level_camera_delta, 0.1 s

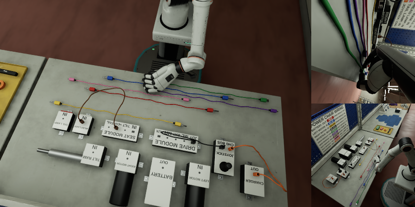R -39 930 517, -73 55 40, -47 1 -88, 9, tips 24 45 155, 25 88 157, 9 62 105, -14 57 94, -30 55 84. Base. Camera 1790, 1 93 37, 100 -1 0

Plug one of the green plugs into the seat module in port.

R500500500500500500496t500502500i501494500m500500499r500500499l500500500 B500500500
